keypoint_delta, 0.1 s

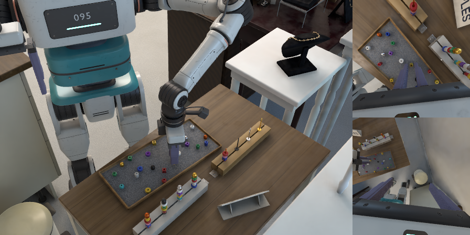R -378 582 644, 0 100 0, -95 0 -30, 128. L -8 928 734, 0 100 0, 14 0 -99, 22. Camera 966, 0 72 70, 100 0 0

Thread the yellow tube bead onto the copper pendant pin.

R500500500500500500500500500 L500503499
